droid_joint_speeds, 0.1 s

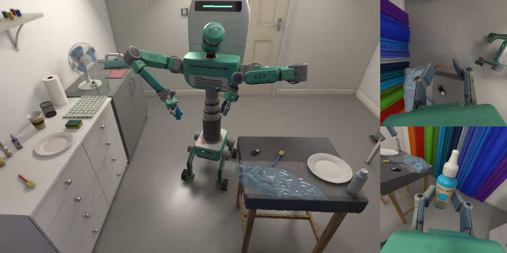R joints 125 34 30 138 -34 51 141, 465 -99 196, 68 71 -20, 72 -69 -1, 33. L joints 122 54 73 133 86 65 -159, 440 190 245, 45 -24 -86, -81 -53 -27, 42. Torso joints 219. Base. Camera 1578 438 1009, -74 -30 -60, -35 94 -4

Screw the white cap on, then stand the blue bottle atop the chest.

[-0.01, 0.08, -0.03, 0.00, -0.09, -0.04, 0.03, 1.00, 0.01, -0.09, 0.01, -0.02, 0.00, 0.02, 0.06, 0.64, 0.000, 0.085, 0.002, -0.07]
